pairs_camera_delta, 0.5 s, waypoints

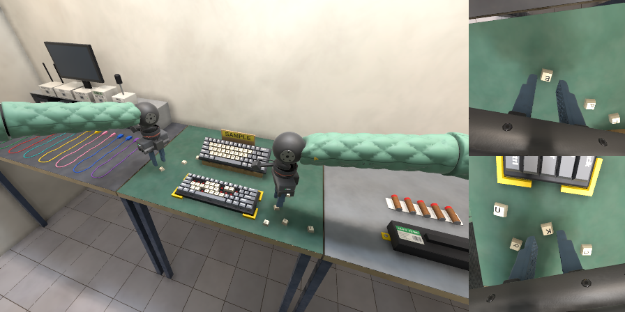R 148 144 684, 0 80 60, -3 -60 80, 28. L -313 20 850, 0 80 60, 63 -47 62, 28. Camera 574, 0 -80 -60

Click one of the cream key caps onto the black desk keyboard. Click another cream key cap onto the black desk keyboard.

R: position x=+0 y=+27 z=+21 | L: position x=+3 y=+28 z=+19 rotation rx=+0.2 ry=+0.9 rz=+0.6
